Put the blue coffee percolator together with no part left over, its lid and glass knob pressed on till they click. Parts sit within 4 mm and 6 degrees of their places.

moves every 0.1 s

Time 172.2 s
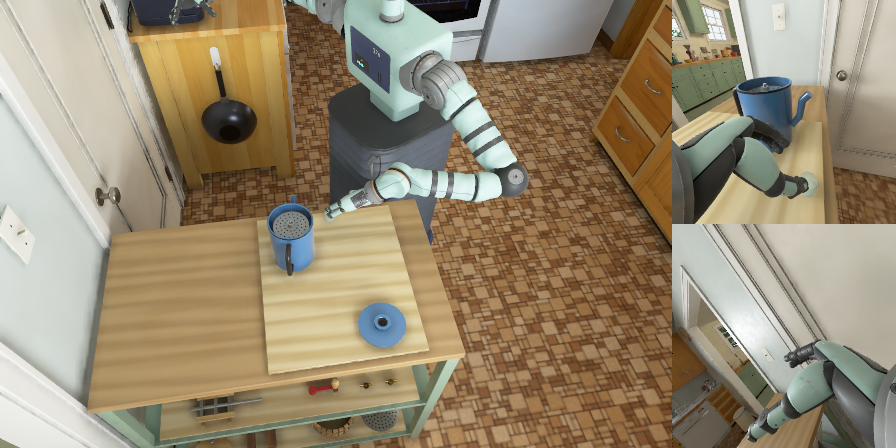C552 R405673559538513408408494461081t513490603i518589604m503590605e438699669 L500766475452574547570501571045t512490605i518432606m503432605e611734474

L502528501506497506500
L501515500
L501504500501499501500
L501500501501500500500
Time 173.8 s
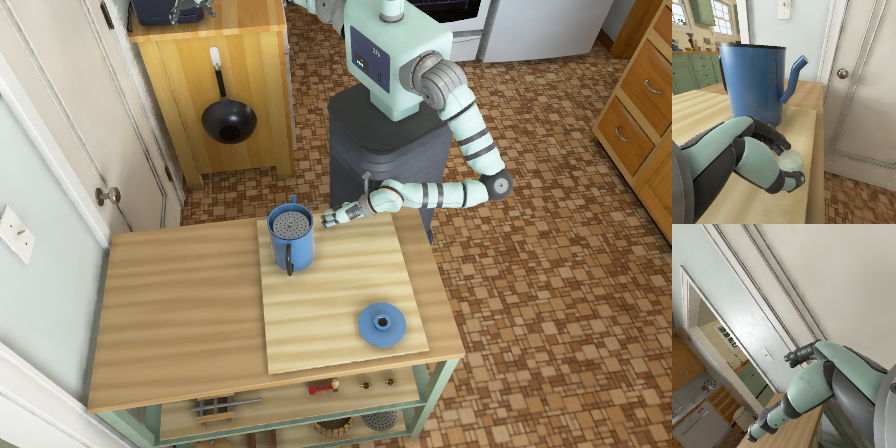C552 R405673559538513408408494461081t513490603i518589604m503590605e438699669 L495780480447568550568500573031t513481604i518438605m503437605e608747482

Lt500502500i500499500
Li500499500
L501499500
hold
L501499500
hold
L501499500
hold
Lt500495500i500504500m500505500
hold
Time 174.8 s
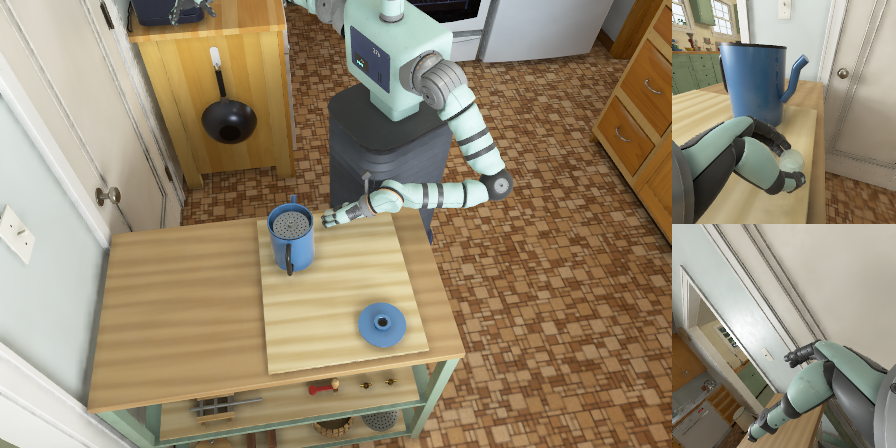C552 R405673559538513408408494461081t513490603i518589604m503590605e438699669 L495780480447568550568500573031t513483604i518439605m504439605e608747482

Li500505500
Lt500499500i500501500m500501500
Lt501488497i500506498m500504498
Lt502477493i500513496m500507497
Lt503470489i499518494m500510496
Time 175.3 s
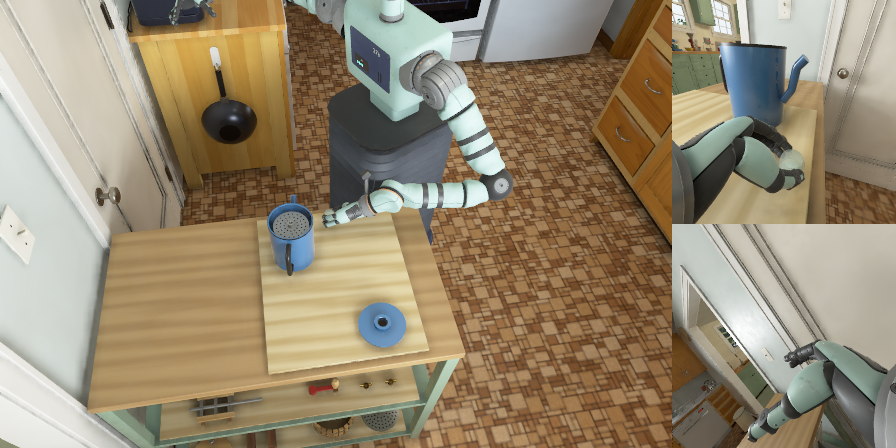C552 R405673559538513408408494461081t513490603i518589604m503590605e438699669 L495780480447568550568500573026t513480604i518442605m503441605e608747482

hold
L501495500500499500500i499518494m500511496
L501488500
L505485491499496500500
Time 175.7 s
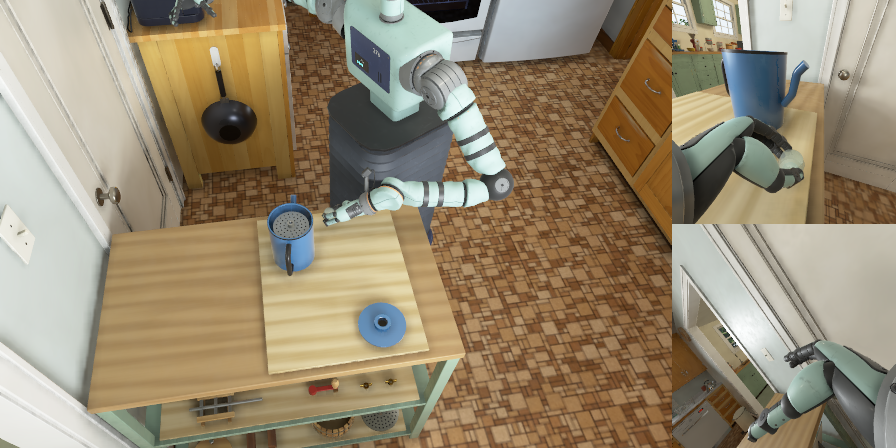C552 R405673559538513408408494461081t513490603i518589604m503590605e438699669 L495777480446568549567500574024t513479604i518442605m503441605e608747482

L512487477499492500500
L517489464500489501500
L520491456500487501500
L522493453500486500500
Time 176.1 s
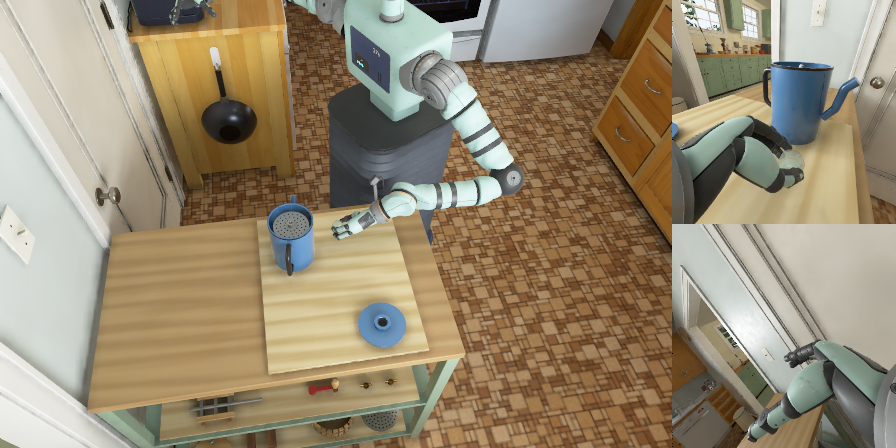C552 R405673559538513408408494461081t513490603i518589604m503590605e438699669 L502773462438568539553500585024t513479604i518442605m503441605e613742482

L522493453500485500500e509495504
L521493452500485500500e506498504
L521493452499485500500
L522493452499485500500t501473489
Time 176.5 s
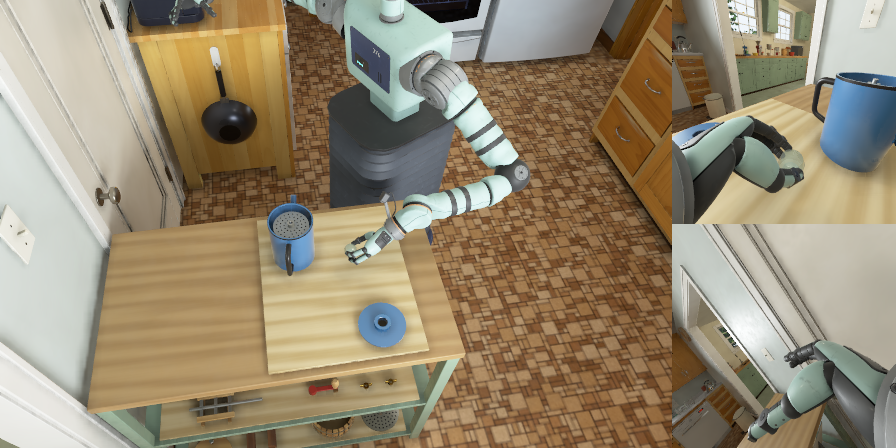C552 R405673559538513408408494461081t513490603i518589604m503590605e438699669 L511770441431568524533500594024t513479604i518442605m503441605e617739483

L522494452500485500500
L522494452500485500500
L521493452499485500500
L521494452499485500500
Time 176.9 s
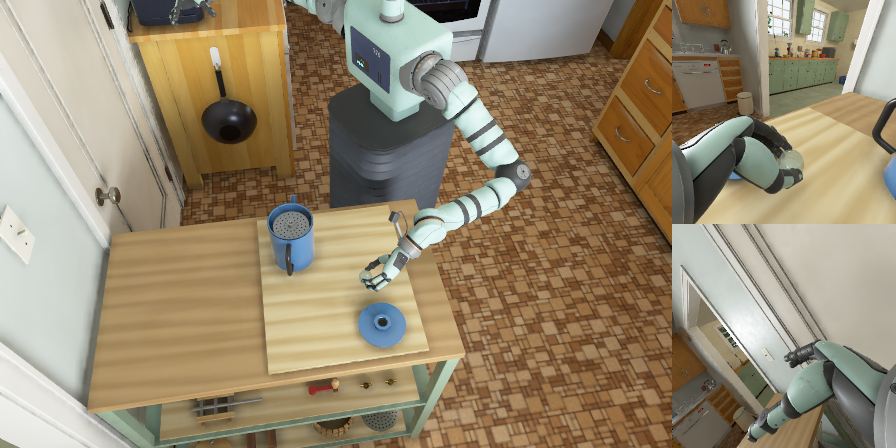C552 R405673559538513408408494461081t513490603i518589604m503590605e438699669 L521768419427568509512500599024t512479604i518442605m503441605e616738481

L521496452499485500500
L520499455500485499500
L518501459500485499500
L514505469499487500500
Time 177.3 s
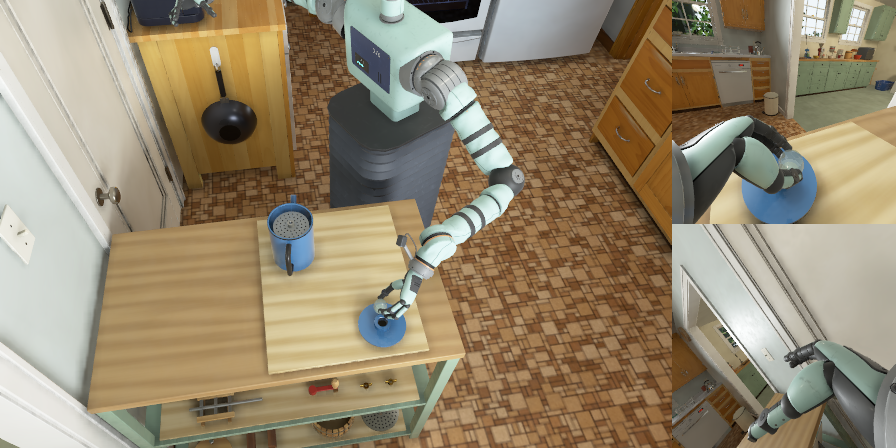C552 R405673559538513408408494461081t513490603i518589604m503590605e438699669 L529768399427568493490500600024t512479604i518442605m503441605e612739478

L509509482499490500500
L504508492499494500500
L501503498
L501500501500499499500
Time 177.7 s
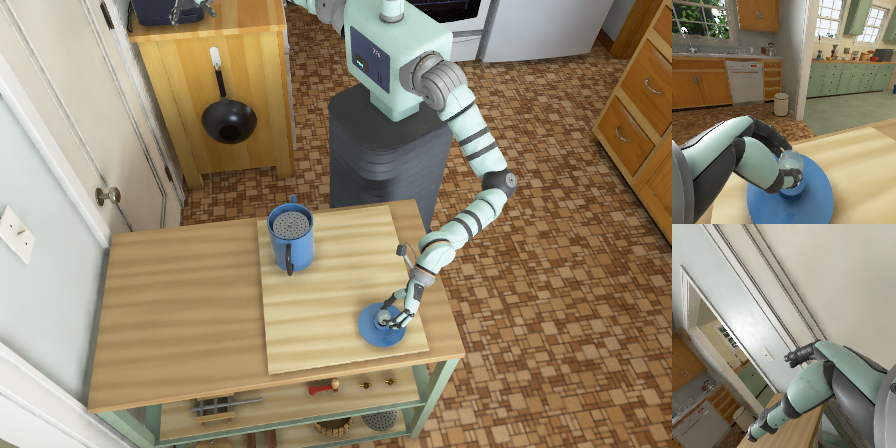C552 R405673559538513408408494461081t513490603i518589604m503590605e438699669 L530771395428568487483501599024t512479604i518442605m503441605e608744479

hold
hold
L500501501501500500500
L499504501503500501500
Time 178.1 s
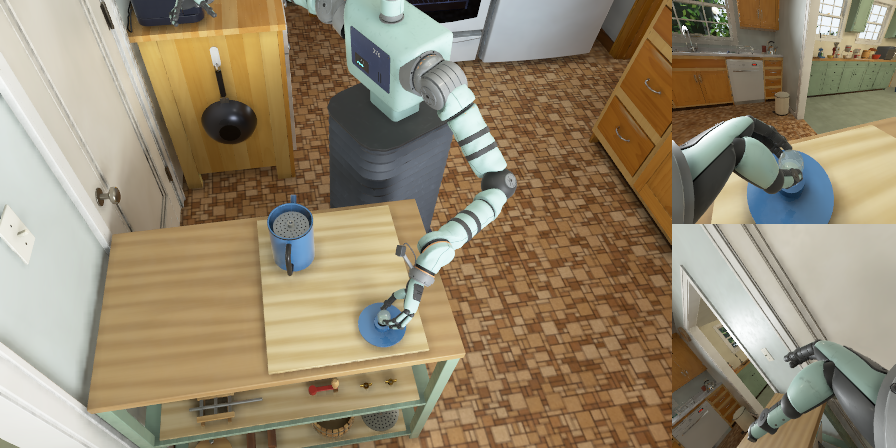C552 R405673559538513408408494461081t513490603i518589604m503590605e438699669 L530772395428569488483499598024t512479604i518442605m503441605e608744479

L500504501
L500504501
L500505501t504473490m501511496
L501505501
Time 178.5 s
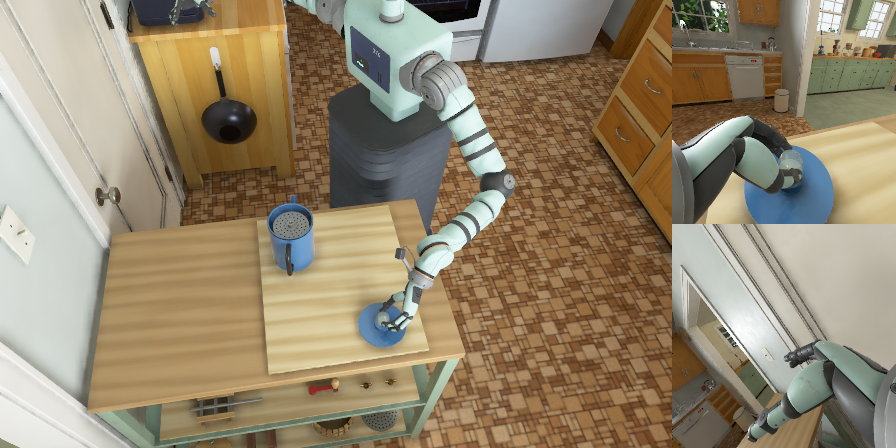C552 R405673559538513408408494461081t513490603i518589604m503590605e438699669 L530775396428568489483498598024t512479604i518442605m503441605e607744479

L501505501
L501506500
L501507500
L501509501
